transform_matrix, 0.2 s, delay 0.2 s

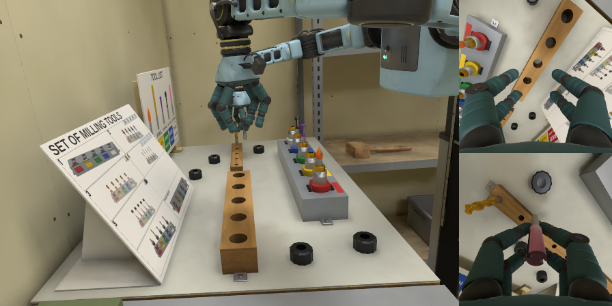R 513 -335 112, 1 0 -100, -72 70 -1, 6, tips 19 -11 130, 19 11 130, -19 5 128, -19 -6 128. L 495 160 236, 0 0 -100, 86 51 0, 46, tips 19 30 131, 19 -31 131, -19 -31 131, -19 31 131. Base. Camera 474 827 376, 7 -95 -29, -100 -5 -9
right matrix: -0.698 -0.716 0.011 0.513 -0.716 0.698 -0.001 -0.335 -0.006 -0.009 -1.000 0.112; gripper: 0.006; thumb: 0.019 -0.011 0.130; index: 0.019 0.011 0.130; middle: -0.019 0.005 0.128; ring: -0.019 -0.006 0.128
left matrix: -0.513 0.859 0.003 0.495 0.859 0.513 -0.001 0.160 -0.003 0.002 -1.000 0.236; gripper: 0.046; thumb: 0.019 0.030 0.131; index: 0.019 -0.031 0.131; middle: -0.019 -0.031 0.131; ring: -0.019 0.031 0.131
base: 0.000 0.000 0.000

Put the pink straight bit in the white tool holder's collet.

right matrix: -0.699 -0.715 0.001 0.387 -0.715 0.699 0.001 -0.289 -0.002 0.000 -1.000 0.171; gripper: 0.000; thumb: 0.019 0.000 0.125; index: 0.019 -0.006 0.121; middle: -0.019 -0.006 0.123; ring: -0.019 0.005 0.122
left matrix: -0.513 0.859 0.005 0.494 0.859 0.513 -0.001 0.159 -0.003 0.004 -1.000 0.236; index: 0.019 -0.032 0.131; middle: -0.019 -0.030 0.131
